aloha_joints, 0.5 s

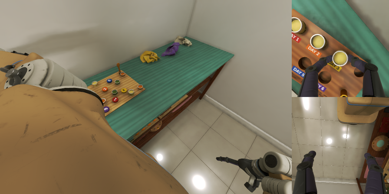R joints 20 -6 -5 83 -16 -103 -68, 407 -199 -23, 0 0 -100, 0 100 0, 126, tips 0 -74 146, 0 74 147. L joints 112 105 98 34 52 17 -10, -238 779 55, -20 18 -96, 66 75 0, 34, tips 0 25 146, 0 -26 146. Torso joints 534. Base. Head 48 51. Camera 67 60 597, 42 47 -78, 74 -67 0
[1.958, 1.835, 1.704, 0.599, 0.912, 0.303, -0.177, 0.27, 0.000, 0.025, 0.146, 0.000, -0.026, 0.146, 0.347, -0.097, -0.085, 1.441, -0.287, -1.792, -1.179, 1.00, 0.000, -0.074, 0.146, 0.000, 0.074, 0.147, 0.534, 0.000, 0.000, 0.000, 0.837, 0.890]

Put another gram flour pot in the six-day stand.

[1.992, 1.851, 1.700, 0.582, 0.886, 0.319, -0.202, 0.15, 0.000, 0.018, 0.144, 0.000, -0.014, 0.143, 0.347, -0.097, -0.087, 1.441, -0.286, -1.792, -1.178, 1.00, 0.000, -0.074, 0.146, 0.000, 0.074, 0.147, 0.534, 0.000, 0.000, 0.000, 0.836, 0.890]
